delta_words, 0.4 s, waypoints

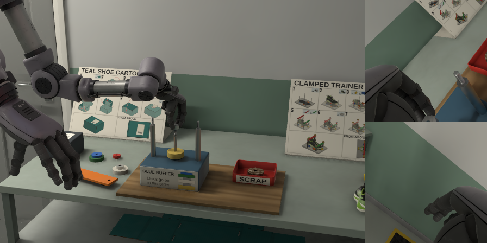R -242 373 800, 0 100 0, 97 0 -25, 96, tips 15 -12 123, 26 105 124, 5 106 125, -16 106 122, -40 102 103. L -24 554 1562, 0 100 0, -57 0 -82, 18, tips 15 -29 124, 22 -61 125, 5 -62 125, -12 -43 56, -28 -40 51. Base. Camera 763, 0 33 94, 100 0 0

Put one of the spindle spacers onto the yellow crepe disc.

R right 0 L down 6 tipaway 0 close 15t501489497i500505499m500505498r500502501l500500500 B500500500
